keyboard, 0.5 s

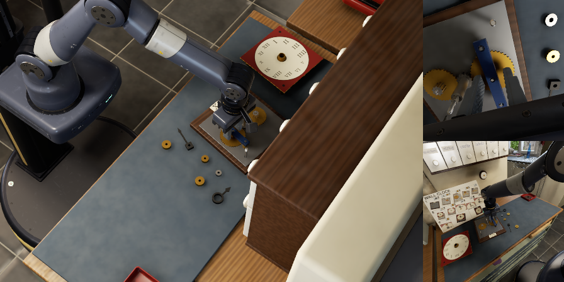R 75 1414 842, 0 100 0, -71 0 -71, 30. Base. Camera 1478, 1 87 50, 100 -1 0

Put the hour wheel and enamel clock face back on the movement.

> r47 w1 z4
